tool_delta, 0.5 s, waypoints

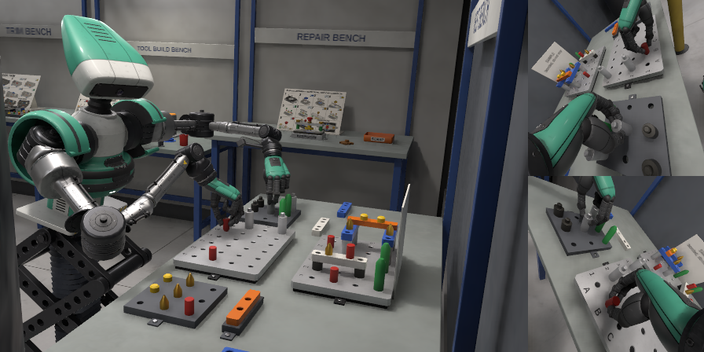R -90 470 1363, 0 100 1, 98 0 21, 11, tips 15 34 124, 23 61 125, 6 59 124, -10 43 56, -22 42 51. L 40 461 1568, 1 100 0, -21 0 98, 18, tips 16 -31 123, 24 -64 125, 6 -64 125, -10 -40 63, -21 -39 57. Base. Camera 504, 1 24 97, 100 -4 0

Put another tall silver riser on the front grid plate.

R500500503500500500489t501509497i499494498m500495498r500500500l501499501 L500500500500500500485t500492498i499504499m500505498r500499494l500500496
